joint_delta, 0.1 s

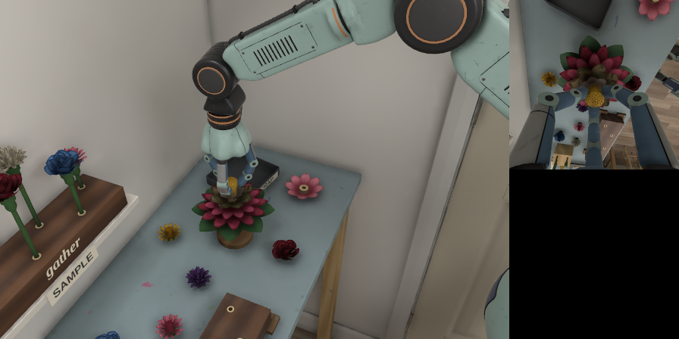R joints -28 42 73 -4 59 -159, 530 285 159, 1 0 -100, -99 -15 0, 22, tips 0 -19 146, 18 10 147, -15 8 146. Torso joints 286. Base. Camera -55 692 790, 59 -48 -65, -65 -76 -3

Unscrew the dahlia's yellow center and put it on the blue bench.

R500498501500501570505t500496500i503502500m497502500 B500500500
